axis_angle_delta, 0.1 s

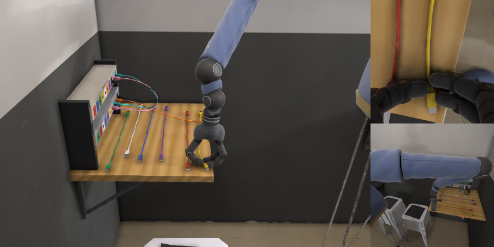R 520 -410 853, 8 3 -100, -99 -10 -9, 4, tips 0 -16 159, 15 5 159, -15 15 159. Base. Camera 593 594 1557, 0 -88 -47, -100 -1 1

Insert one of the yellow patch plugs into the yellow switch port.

position: 0.0 0.0 0.0; rotation: -0.91 -0.38 0.18 0.1; gripper: 0.0; thumb: 0.0 0.5 -0.2; index: 0.0 -0.4 -0.1; middle: 0.0 -0.5 -0.1
base: 0.0 0.0 0.0
